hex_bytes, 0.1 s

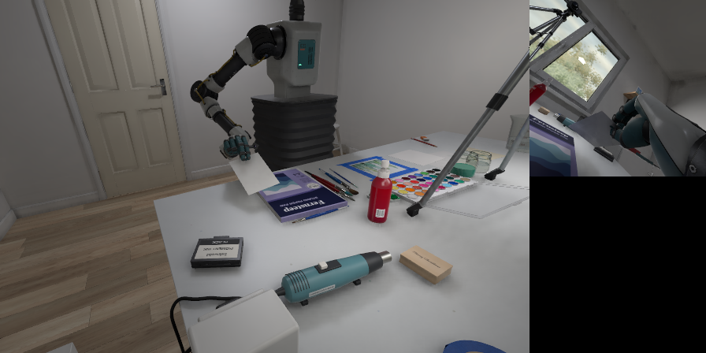R -74 261 777, 28 36 -89, 11 -93 -35, 0, tips 15 41 124, 23 53 125, 6 52 125, -10 43 56, -22 42 51. Camera 1108, -2 39 92, 100 4 0

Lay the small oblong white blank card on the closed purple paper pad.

90C84B83F8227F57F6FFF800800800800800800800800800800800800800800800
